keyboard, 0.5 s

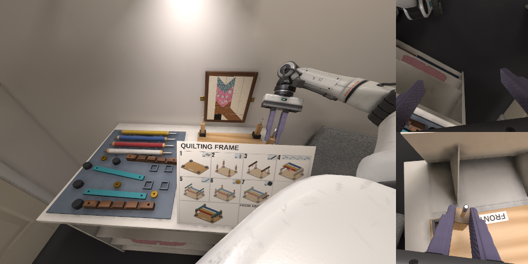R 291 357 382, -20 81 -55, -94 0 34, 23. L -437 349 -81, 0 100 0, -82 0 -57, 128. Base. Head -34 40. Camera 553, 0 64 77, 100 0 0

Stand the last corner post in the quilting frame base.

R> d41 f52 s16 q15 x23
